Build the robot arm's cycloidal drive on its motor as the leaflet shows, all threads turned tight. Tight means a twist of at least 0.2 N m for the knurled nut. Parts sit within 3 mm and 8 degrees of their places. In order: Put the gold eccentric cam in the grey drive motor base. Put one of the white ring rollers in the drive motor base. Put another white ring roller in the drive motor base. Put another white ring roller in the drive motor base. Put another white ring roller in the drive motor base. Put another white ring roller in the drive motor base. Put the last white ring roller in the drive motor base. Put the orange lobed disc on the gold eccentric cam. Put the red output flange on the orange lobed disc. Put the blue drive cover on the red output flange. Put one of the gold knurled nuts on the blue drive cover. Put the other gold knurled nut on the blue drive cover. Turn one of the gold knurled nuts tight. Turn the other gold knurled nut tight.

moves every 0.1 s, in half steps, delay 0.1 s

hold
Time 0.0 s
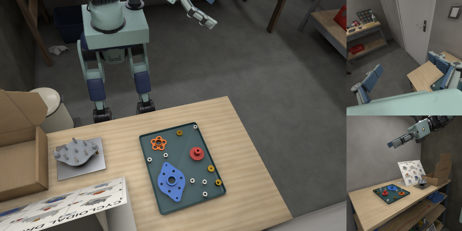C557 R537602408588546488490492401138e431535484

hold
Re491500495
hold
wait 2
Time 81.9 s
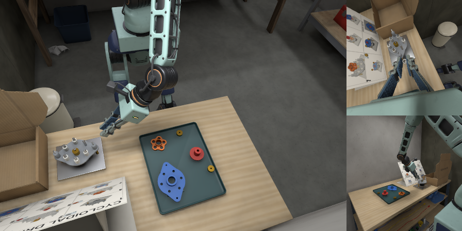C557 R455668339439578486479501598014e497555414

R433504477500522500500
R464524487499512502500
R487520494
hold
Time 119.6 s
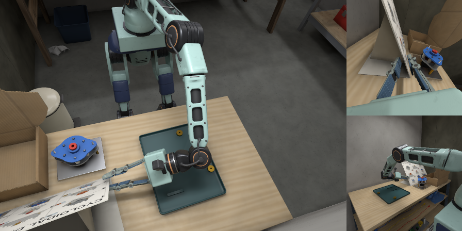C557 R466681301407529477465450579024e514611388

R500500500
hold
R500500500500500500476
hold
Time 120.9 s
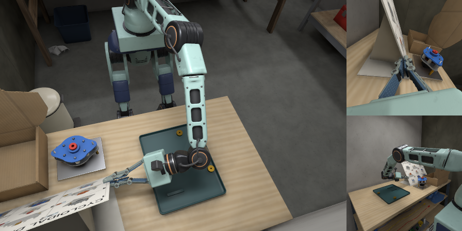C557 R466681301407529477465450579002e514611388

R527500505
R530500505
R532500506
R527500505
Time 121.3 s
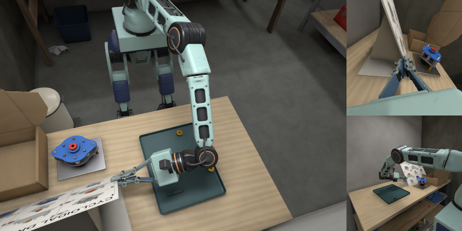C557 R472681302407530478465450579002e516612389

R520498504
R511498502
hold
hold
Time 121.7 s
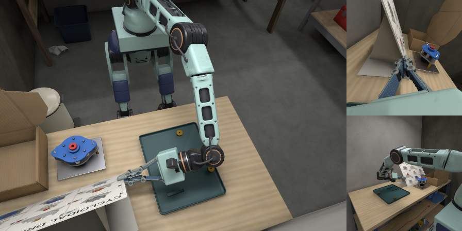C557 R476681303407530477465450579002e518613390

R498500499
R498500499499500502524
hold
hold
hold
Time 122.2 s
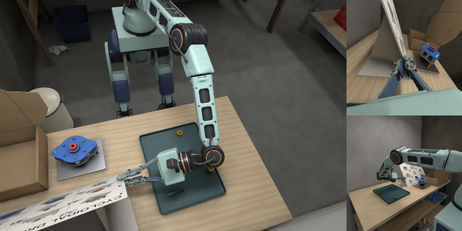C557 R476681303407529477465450580012e518614389

hold
hold
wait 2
R509500505
R521500510
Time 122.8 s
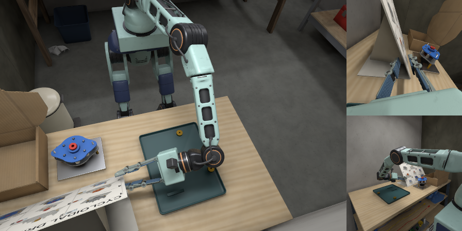C557 R476681303407529477465451580030e518614390

R535500514
R540496518500498497500
R537482527498496493500
R534470540498494487500
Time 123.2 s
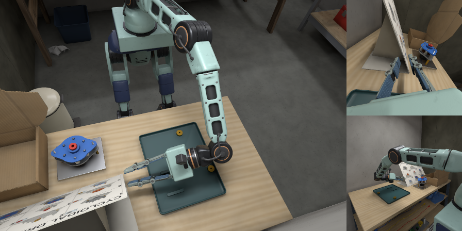C557 R483681306408530476463451579030e521612392

R546482560497490479500
R558502579495488472500
R563510589495486469500
R563512589495486469500
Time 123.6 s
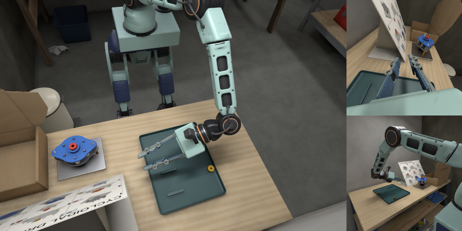C557 R495678321417544467449462577030e526591402

R565512590495486469500
R563512589495486469500
R565512590495486466500
R563512589496486468500
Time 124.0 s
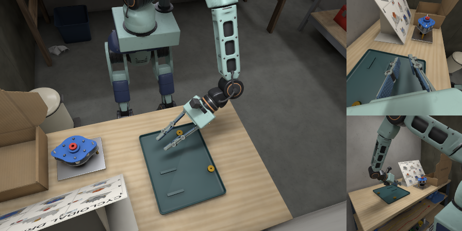C557 R509681341434560455433479571030e527571417

R562512587495486469500
R556516579495488472500
R538528554499492480500
R519538527501496490500
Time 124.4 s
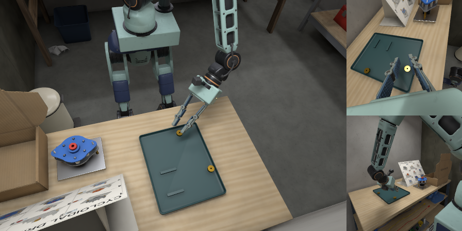C557 R522684359453570446423498564030e525560431

R508528509
hold
R500500500
hold
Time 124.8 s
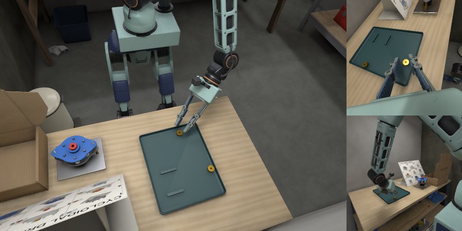C557 R524688361456571446423500563030e528561432

R498504499
R495522493
R491540489
R494540492
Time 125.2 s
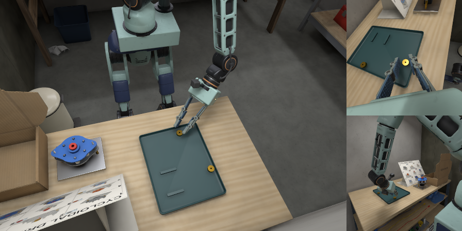C557 R523691360456572446423500563030e528562431

R497530497
R500514500
R500504500
hold
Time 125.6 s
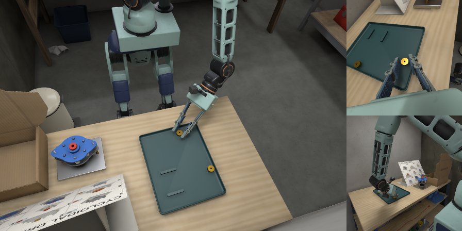C557 R522697359456572446423500563030e532567428

hold
R500500500500498500470
hold
hold
hold
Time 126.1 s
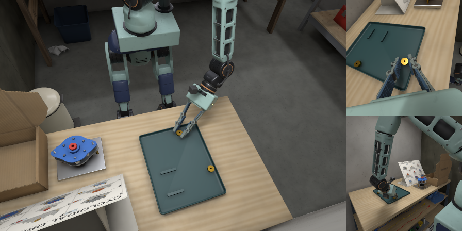C557 R522697360456572446422500563024e532567429

hold
hold
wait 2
R485476495
R469452490
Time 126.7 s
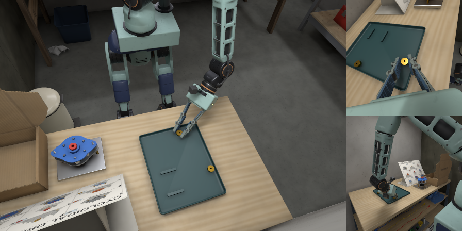C557 R522697359456572446422500563024e532567429

R443452480
R420462473500502500500
R408468469
R408468469
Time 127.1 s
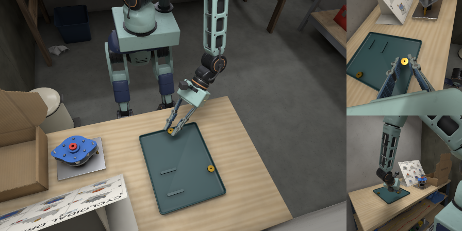C557 R511688355456572446422500563024e523559429

R410468470
R410468470
R411468468
R408468469e464482496
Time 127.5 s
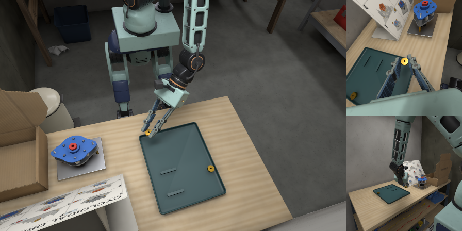C557 R491681349456572446422500563024e513553428

R410468470e466484497
R410468470
R410466467
R410466467
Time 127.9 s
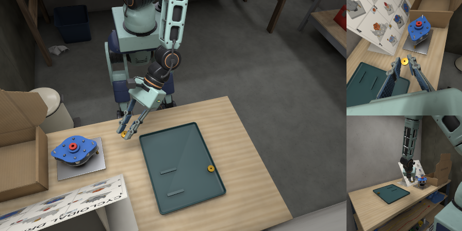C557 R471674342456572446422500563024e505549427

R413470470499502502500
R420476473
R445498482
R469520490
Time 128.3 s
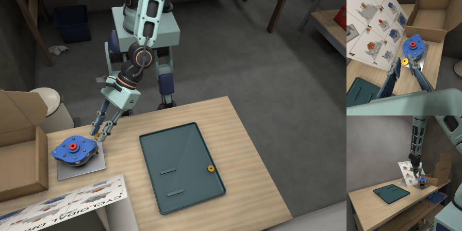C557 R452667335455571446423500564024e497547425

R491520495500500500500
hold
hold
hold
